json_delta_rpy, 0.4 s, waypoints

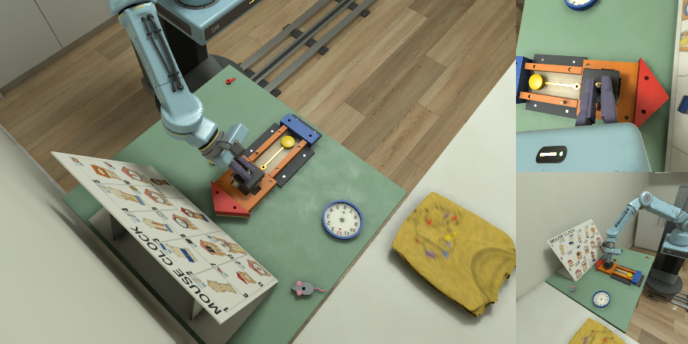R 638 -392 835, 74 19 -64, 26 -96 1, 8. Base. Camera 917 -676 1610, -30 35 -89, 74 67 1

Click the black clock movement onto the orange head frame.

{"arm": {"position": {"x": -4.1, "y": -4.4, "z": -6.6}, "rotation": {"roll": -0.1, "pitch": -0.1, "yaw": 0.2}, "grip": 0.00}, "base": {"forward": 0.0, "left": -0.1, "turn_left": 0.0}}
